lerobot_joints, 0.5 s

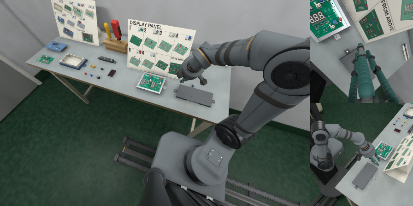R joints 24 -73 5 125 -30 32 -49, 492 188 96, 40 19 -90, 86 25 44, 30. Torso joints 620. Base. Camera 0 189 635, 44 16 -88, 33 -94 0
{"j1.pos": 23.9, "j2.pos": -72.8, "j3.pos": 4.6, "j4.pos": 124.9, "j5.pos": -30.2, "j6.pos": 32.4, "j7.pos": -48.9, "grip.pos": 23, "t1.pos": 620.4, "forward.pos": 0.0, "left.pos": 0.0, "turn_left.pos": 0.0}

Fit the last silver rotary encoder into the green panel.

{"j1.pos": 17.0, "j2.pos": -43.9, "j3.pos": 29.1, "j4.pos": 85.9, "j5.pos": -24.6, "j6.pos": 86.9, "j7.pos": -106.4, "grip.pos": 23, "t1.pos": 620.3, "forward.pos": 0.0, "left.pos": 0.0, "turn_left.pos": 0.0}
